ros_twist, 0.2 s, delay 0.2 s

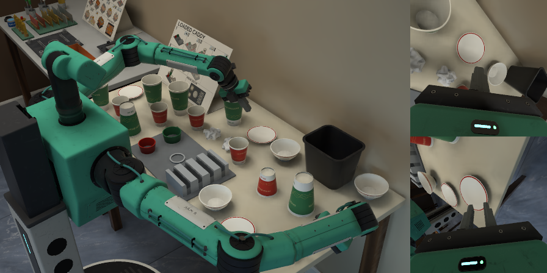R 437 -607 72, -20 60 -78, 23 -74 -63, 22. L 712 -60 162, 42 -27 -87, 35 -83 42, 0. Camera -394 -1207 1191, 50 64 -59, 77 -64 -5

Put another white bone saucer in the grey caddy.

right_twist: {linear: {x: 0.000, y: 0.000, z: 0.000}, angular: {x: 0.00, y: 0.00, z: 0.00}}
right_gripper: {position: 0.022}
left_twist: {linear: {x: 0.025, y: 0.082, z: -0.172}, angular: {x: -0.52, y: 0.31, z: 0.45}}
left_gripper: {position: 0.030}
